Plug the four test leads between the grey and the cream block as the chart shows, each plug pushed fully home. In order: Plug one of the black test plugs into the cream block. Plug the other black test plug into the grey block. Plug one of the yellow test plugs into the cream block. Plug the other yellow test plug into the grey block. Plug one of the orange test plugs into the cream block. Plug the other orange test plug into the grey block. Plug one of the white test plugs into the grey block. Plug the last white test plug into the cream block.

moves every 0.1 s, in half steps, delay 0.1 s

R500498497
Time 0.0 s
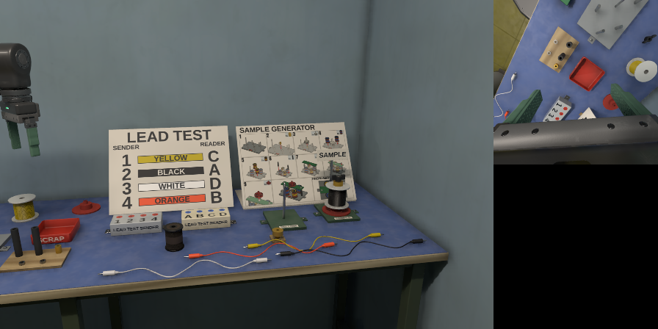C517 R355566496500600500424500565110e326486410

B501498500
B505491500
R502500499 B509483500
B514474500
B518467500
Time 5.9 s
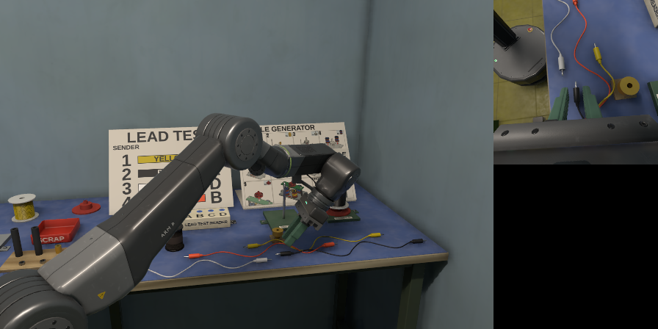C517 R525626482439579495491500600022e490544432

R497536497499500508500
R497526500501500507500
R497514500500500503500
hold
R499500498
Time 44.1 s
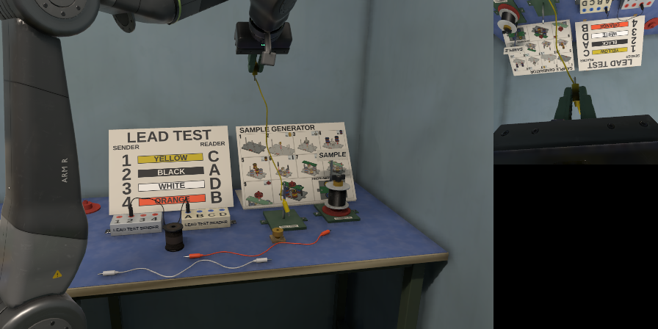C517 R501512480488561578401500485011e436485375

R406498499
R406498499496500498500
R405498497
R404498498497498500500
R405500500
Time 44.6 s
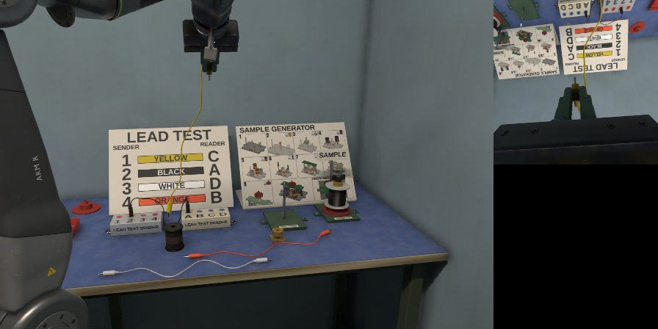C517 R475512480489564576401501485011e423483363

R406500502498500501500
R406498499498500501500
R406500499
R405502500
R406506502
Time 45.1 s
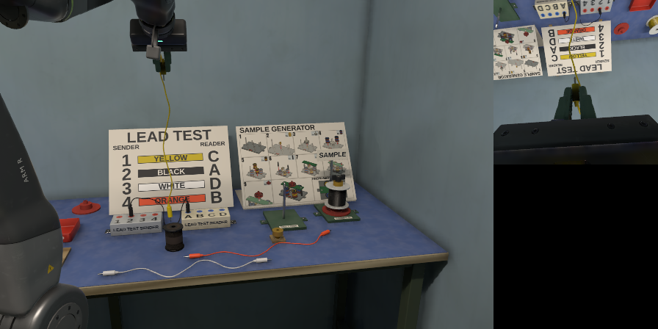C517 R448512480489566575401500485011e421484351

R413516503
R423528506
R437536507
R451542508
R462548511
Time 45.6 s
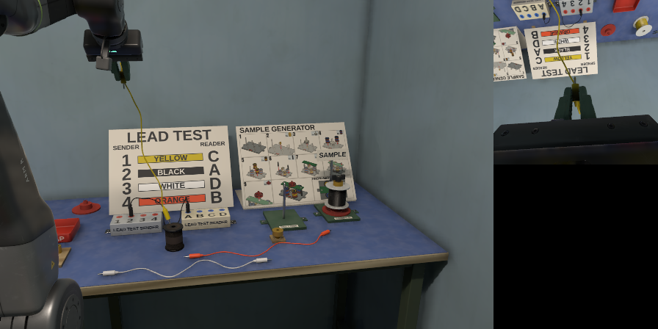C517 R426518482489566575401500485011e424484346

R471552515
R481560521
R494570526
R514576535
R534576539
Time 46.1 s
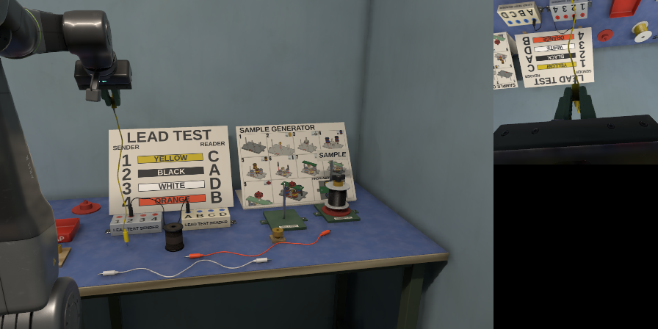C517 R419534487488566575401500484011e425484352

R546576545
R553576547
R559576547
R563576549
R567576550
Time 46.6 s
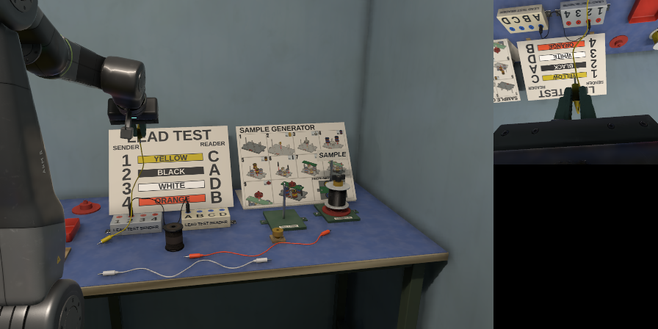C517 R429554498488566575401500484011e423484371

R571576552
R571578549
R570578548
R568580545
R563582543
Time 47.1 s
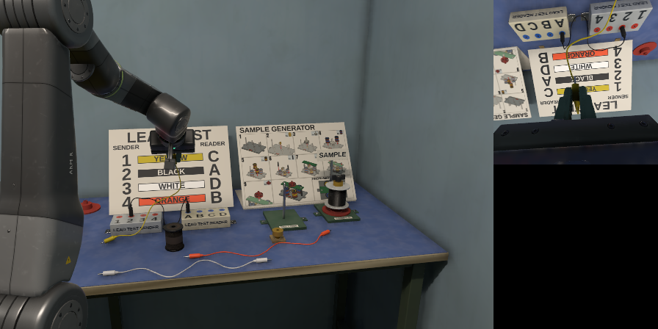C517 R450578514488566574401500484011e430489396

R555580542
R544576542
R535568538
R529562531
R528554521
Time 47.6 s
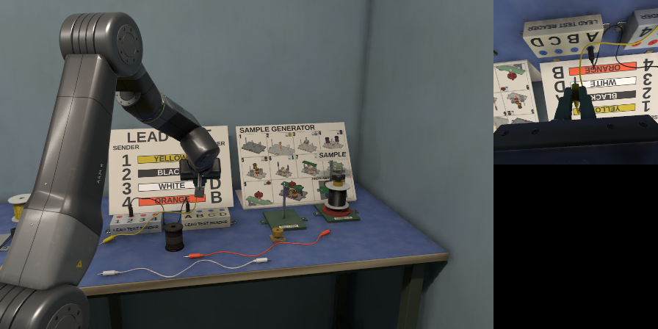C517 R465600527488566574401500484011e440501418

R527546516
R520538517
R510532521
R503522519
R499512514
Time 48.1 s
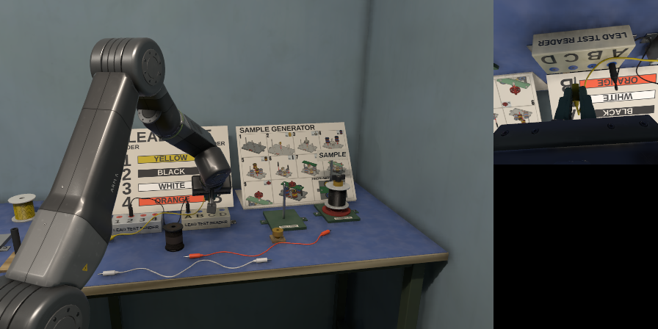C517 R471614533488566575401500484011e446510429

R498506507
hold
hold
hold
hold
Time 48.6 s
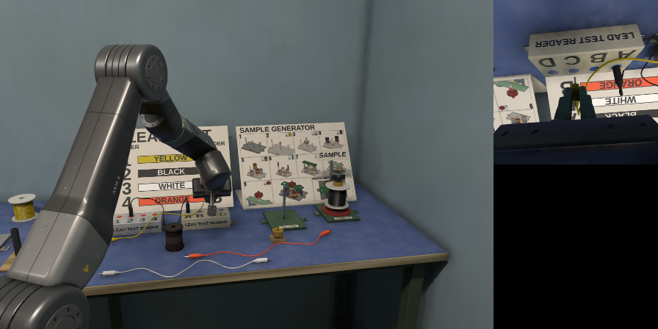C517 R471616535488566575401500484011e447512431

hold
R502496496
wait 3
R502506499
R502514499499500498500
R500516500
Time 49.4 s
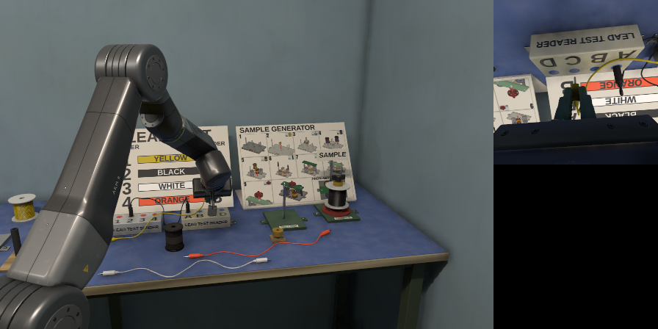C517 R471616535488566575401500484011e447512431

R499514498
R500514497
R500520497497500500500
R502524499
R500524497
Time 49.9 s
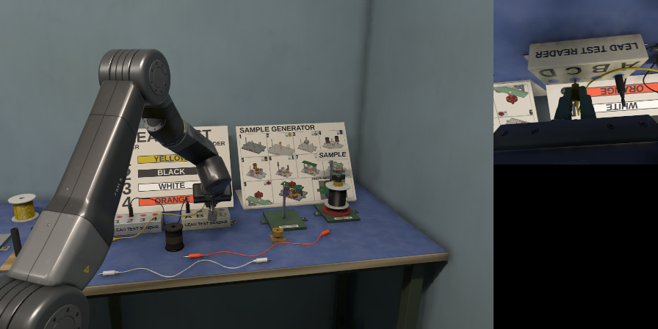C517 R471620535488566574401500484011e448514433

R500522497496500498500
R500516497496500498500
R500504497499500498500
R500496497500500500500
R500494497
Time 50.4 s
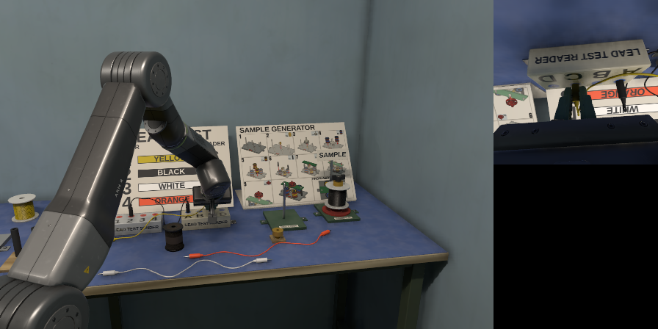C517 R471622535489566574401500484011e448515434

hold
hold
R502494496503500500512
hold
hold
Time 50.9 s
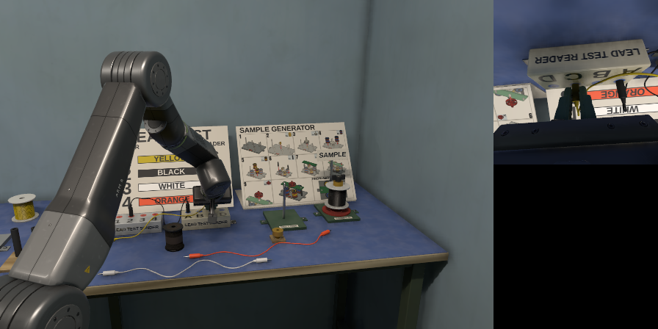C517 R471622535488566574401500484011e448514434

hold
R500494497
hold
R501492489
R503478473
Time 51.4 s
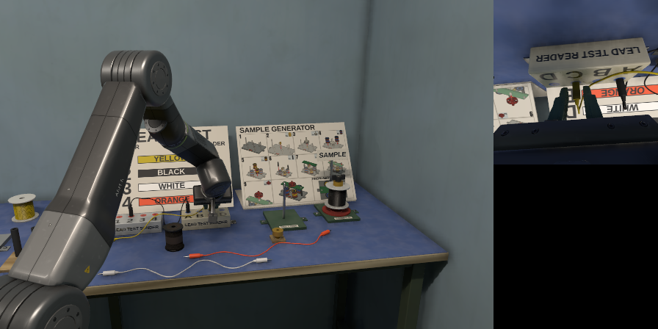C517 R471621535488565575401500484023e448514433

R499460456496504501500
R489448438490510506500
R472452440481518511497
R453470458473526515500
R439484476469530519500
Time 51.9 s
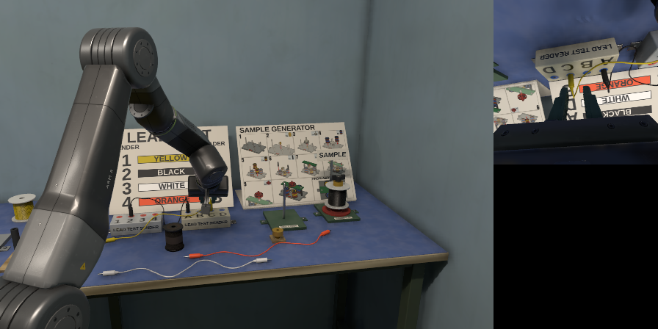C517 R468611523490571570400494492023e442504422

R432488479466534522500
R428490478463536521500
R425494477463536521500
R425496477464536523500
R425502477464536523500
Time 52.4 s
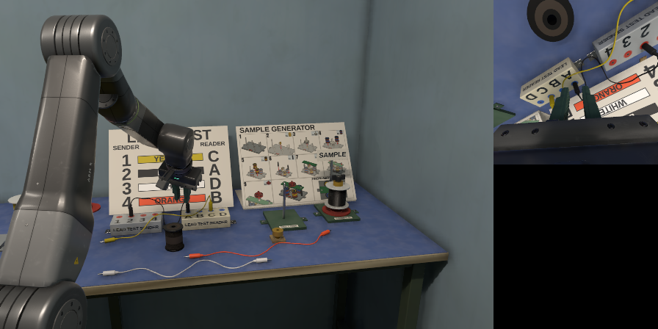C517 R449608517493589546407478528020e429500420

R425506475463536521500
R424512473464536523500
R422516474464536523500
R422522474463536524500
R422524474463534524500
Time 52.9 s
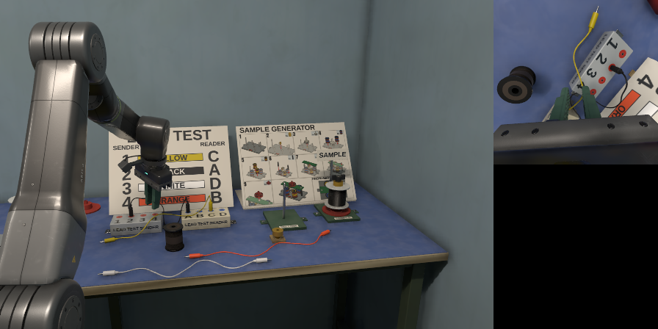C517 R430610511486597519426476563020e422503424

R422528474464534523500
R424528476466534524500
R431524478469532522500
R441520480473528518500
R456516485481520514500
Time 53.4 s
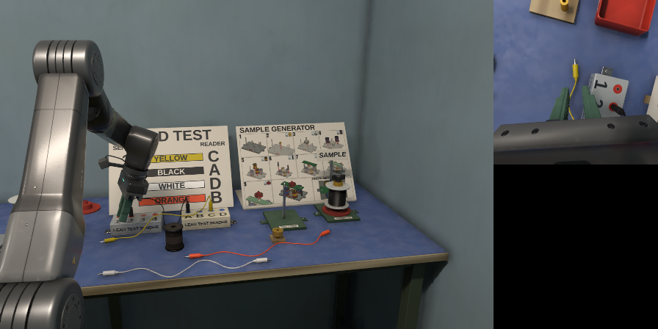C517 R409618505467594494455490589020e418510433

R472510489487512509500
R486504493494506505500
hold
hold
R502512499498500504500
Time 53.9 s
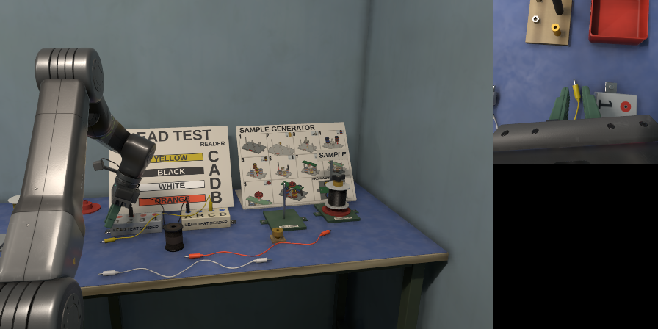C517 R400621503457589486469500595020e417513436

R502526499497500508500
R502538499497500508500
R499540498498500510500
R499534498498500510500
R500526497498500507500
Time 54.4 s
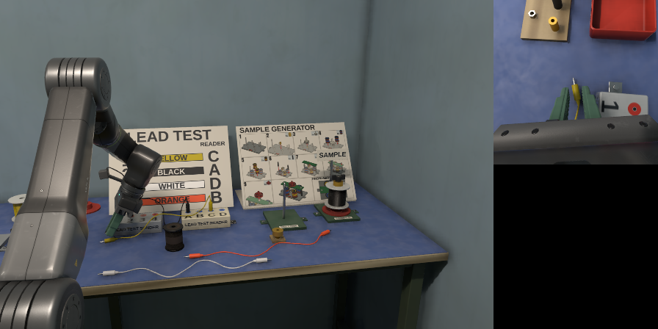C517 R400629503451586484469500595020e419518441

R500514497498500504500
R500504497
hold
R500500497500500500480
hold
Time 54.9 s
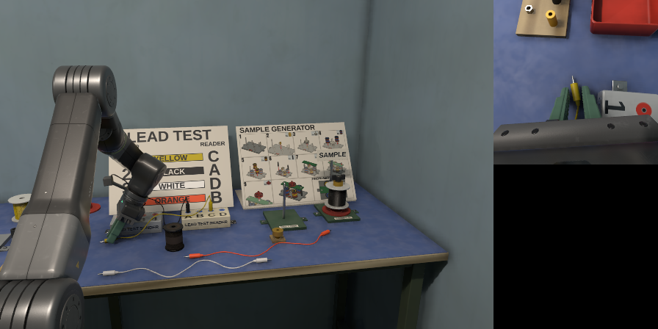C517 R400633503448584483469500595020e420521444

hold
hold
hold
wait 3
R502476499507496496500
R503452500513490494500
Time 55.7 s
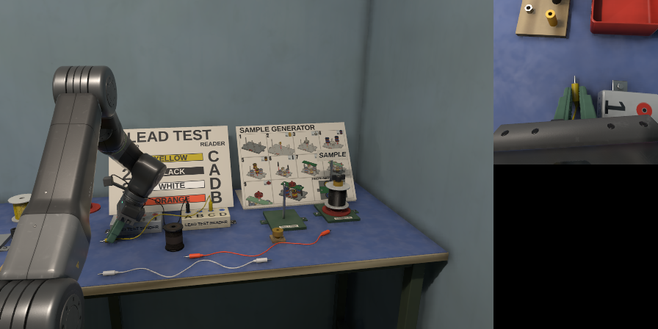C517 R400633503448584483468500595011e420521444

R503438500522482489500
R507436505532474485500
R507452508538470483500
R506474510540468482500
R508488512538468480500
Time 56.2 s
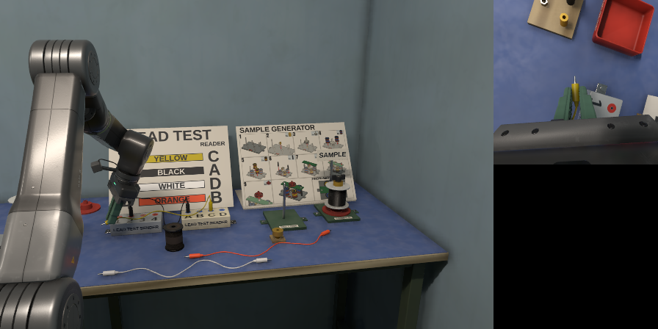C517 R401619505462592498447480583011e417509432

R508490512541468480500
R506490510541468480500
R506490510541468480500
R506490513541468480500
R506488513541468480500
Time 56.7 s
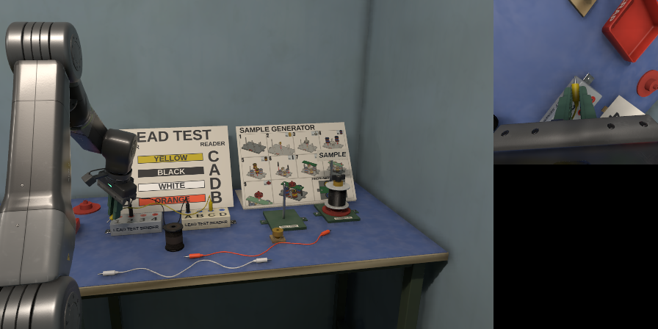C517 R403617509476594525420467550011e413503423

R505486512541468480500
R503486510541468480500
R503488510541468480500
R502488511541470483500
R502486511537472484500
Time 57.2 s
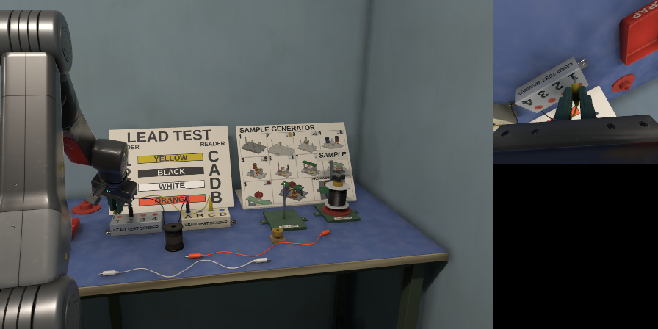C517 R404614512481582554405471509011e412499416

R502488509532474485500
R502490506528476486500
R504490505525480489500
R501492504521482490500
R498492504521482490500
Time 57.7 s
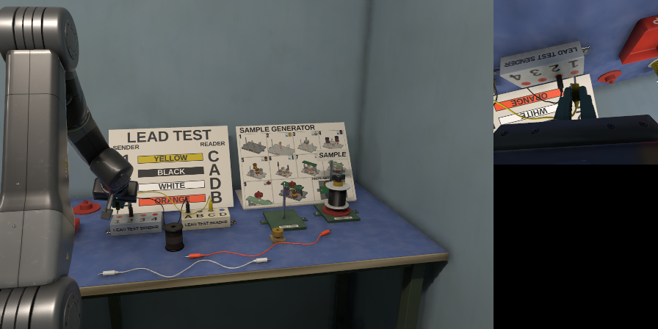C517 R405611515477567570403485482011e415497415

R494498511521480490500
R489508528523480490500
R487516537522482492500
R487518537513490494500
R489516528504496499500
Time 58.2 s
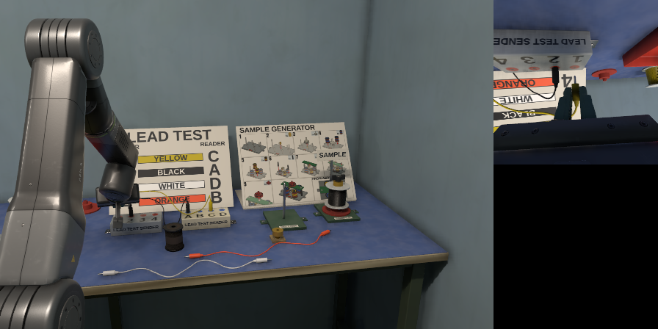C517 R403613522471556578406499466011e422501422

R493508514
hold
hold
hold
R497506497502498499500
R497514497503498497500
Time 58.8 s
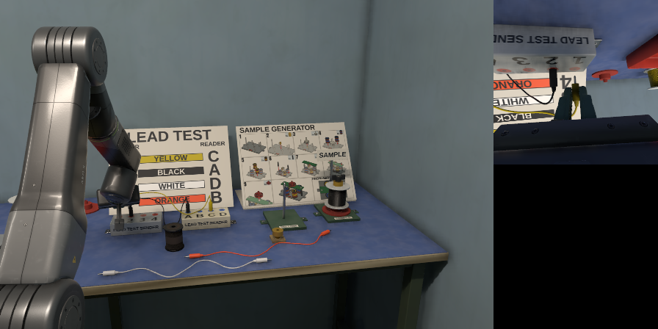C517 R401615525470555578406500465011e422504426

R500516497
R500514497
R500516497
R500518497499500498500
R500524497
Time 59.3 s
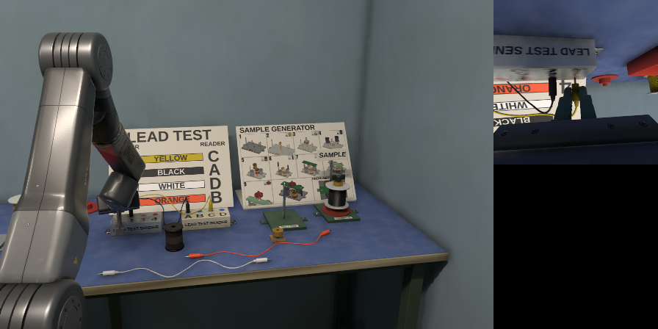C517 R401619525470554579407501464011e424507429

R500524497497500500500
R500522497
hold
R500504497
R500496497500500500500
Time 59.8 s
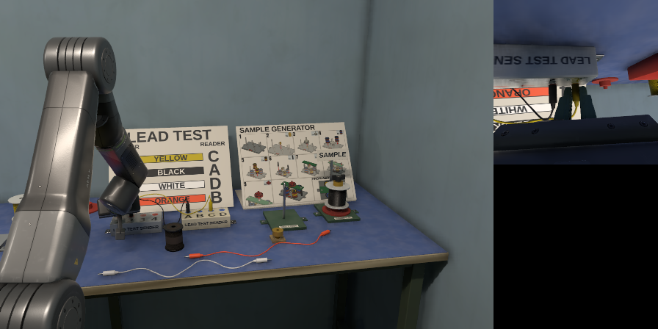C517 R401622525470554579407501464011e424508431

R500494497
hold
hold
R500494497500502500512
hold
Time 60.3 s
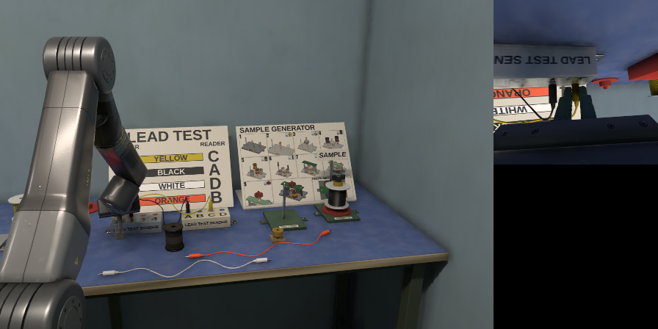C517 R401622525470554578407501464011e424508431

hold
hold
hold
hold
R505492488
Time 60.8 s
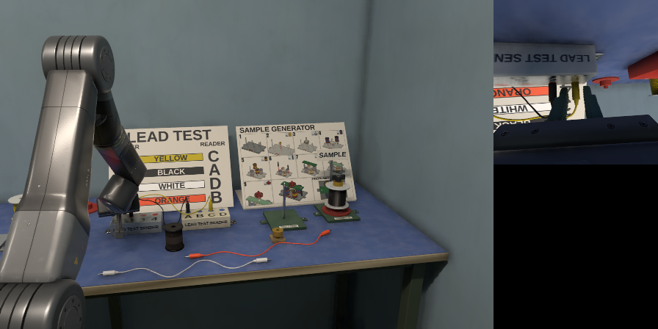C517 R401621525471555579406501465023e424508430

R509480471
R525468455500496497500
R544458444499492493500
R562460449497488484500
R579474469493482474500
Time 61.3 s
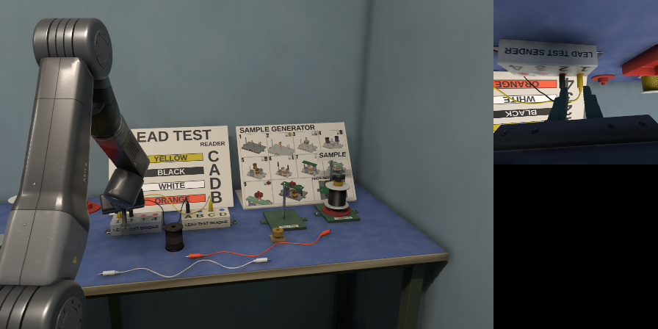C517 R408614514470556577408505461023e426501421

R592484487491478468500
R605486496490474464500
R613488500489470459500
R619488500488470455500
R622490501489470454500
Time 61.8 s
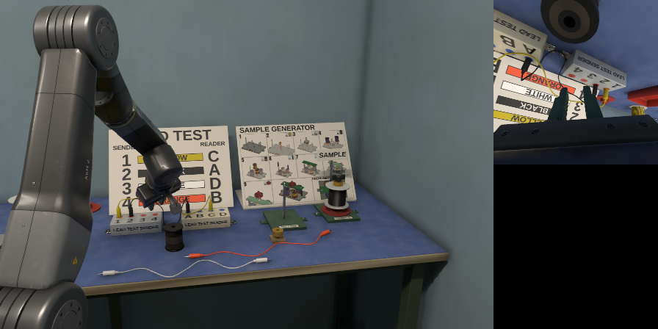C517 R436610512473572564427528438023e431497414

R622492501489470457500
R623494499489470457500
R623496499488468455500
R623498499488468455500
R623504499489470457500
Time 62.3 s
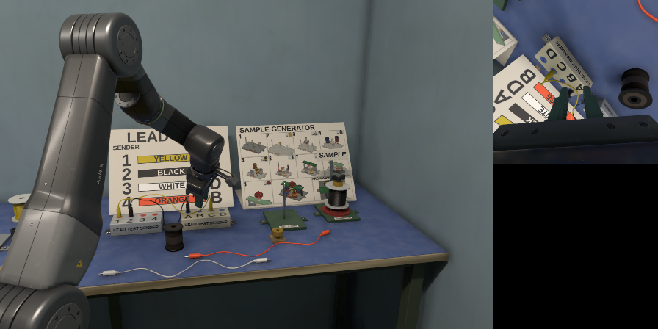C517 R470608512489586549464543417023e439500417

R623506499489470457500
R623510499489468457500
R623512499490468458500
R623516499490470458500
R623518499492470457500
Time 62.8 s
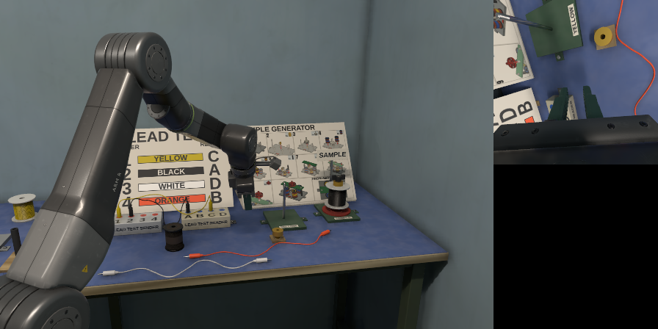C517 R504611511511591540508539408023e450507424

R623522499492470457500
R622522498489470457500
R621522499489470457500
R619522500490470458500
R611520500491474462500
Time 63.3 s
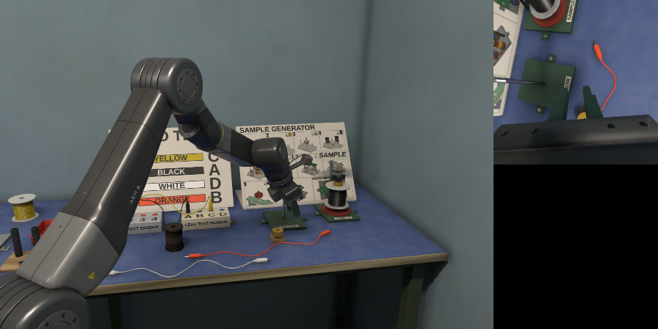C517 R538617511535586537546519413023e462517430

R596516502493476467500
R574510503493480474500
R551508501497488481500
R524504500499494490500
R507500499
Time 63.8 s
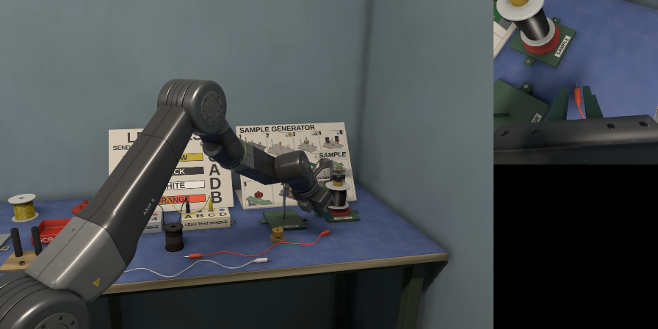C517 R558621511548578540563501422023e473527433

hold
hold
R499498498
hold
hold
R497498500
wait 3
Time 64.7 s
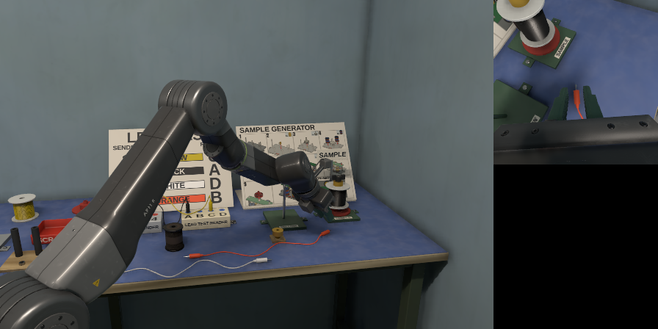C517 R558621512548578540563500423023e473528433

R499514498502500496500
R499528498505500493500
R500538500506500492500
R502540499508500491500
R499538498508500493500
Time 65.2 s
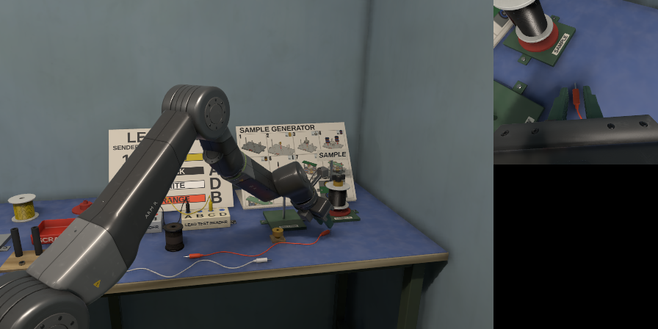C517 R559626512552575542563500422023e474530435

R496528501506498495500
R496516501
hold
hold
hold
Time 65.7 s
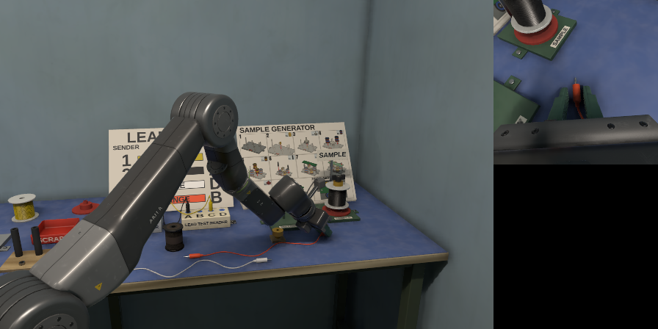C517 R558633512554571545564500423023e478534435

R500498497502500499477
hold
hold
hold
hold
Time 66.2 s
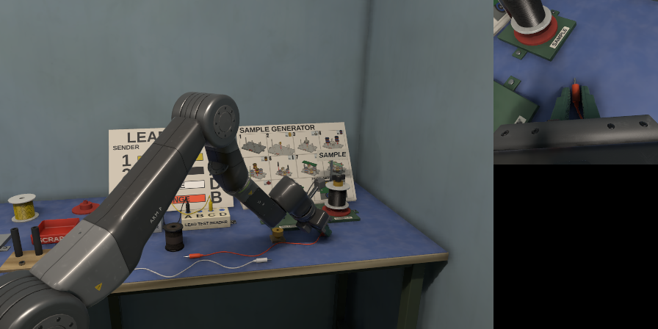C517 R558633512555570545564500423012e479534434

hold
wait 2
R497478497502506506500
R496458495505512512500
R482444489507520520500
R467434481510528531500
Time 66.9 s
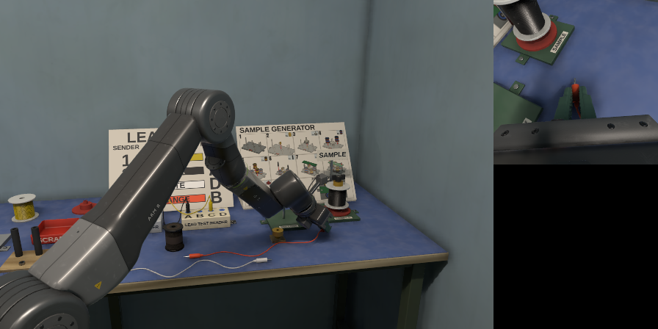C517 R558629512553572545560505420011e476531434

R443442470511534538500
R424464457514538541500
R414478452515538542500
R412482449514538544500
R410482451514538544500
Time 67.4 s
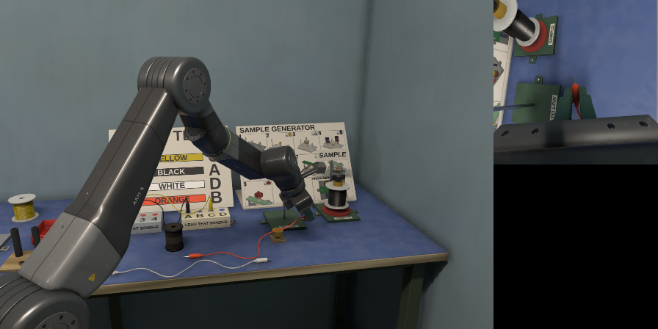C517 R542617503540582540526531409011e465515426

R408484455515538542500
R409486465515540542500
R411486476514538544500
R411488489514538544500
R411488500515538542500
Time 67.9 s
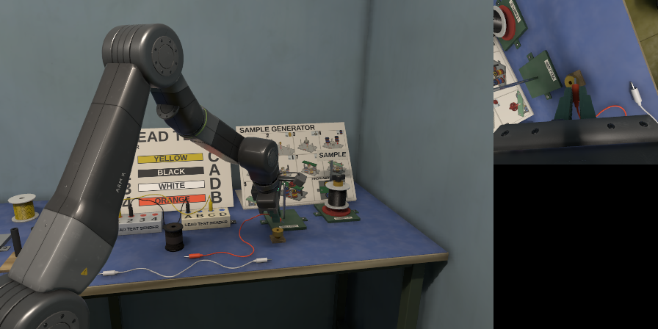C517 R518613493520589542477546414010e455503416

R411490516515538542500
R413492528515538542500
R413492543517538544500
R414494553517538544500
R414496563515538542500
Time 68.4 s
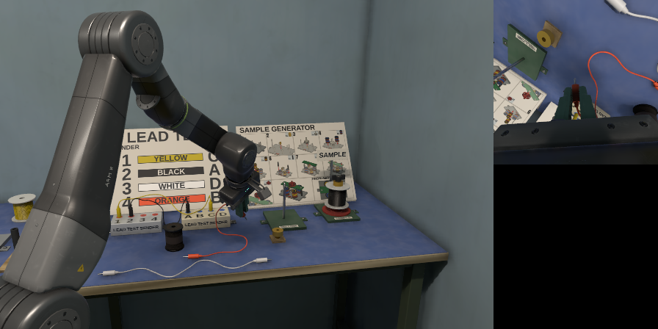C517 R493610499502586551432538438011e448499413

R417496569515538542500
R417494572515538542500
R418496573515538542500
R431506573514532535500
R448518571511522525500
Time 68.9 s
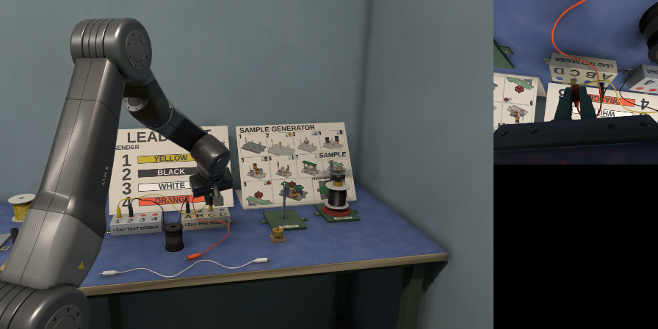C517 R473609517491577563406515469011e442502420

R467524560507512515500
R483524544502506506500
R494516524
R498506507
hold
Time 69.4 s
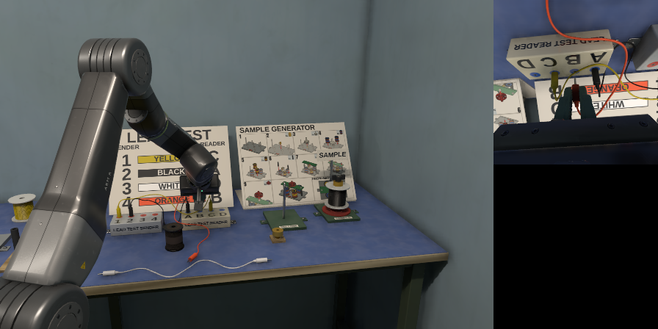C517 R462615534489572569401500484011e440509430

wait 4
R503498497
hold
R500498497
hold
hold
R504504499503500500500
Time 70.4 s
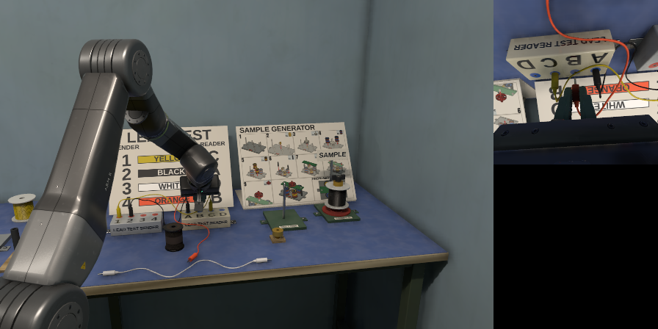C517 R462616534489571569401500484011e440509430

R508512501504500502500
R507512499
R503506497
R494502500
R488500505
